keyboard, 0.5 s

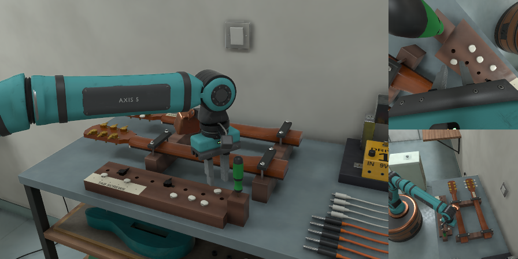R 36 482 745, 3 100 -5, -89 0 -47, 29. Base. Camera 555, -2 42 91, 100 4 0

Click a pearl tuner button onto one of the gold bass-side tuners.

> f4 i2 e19
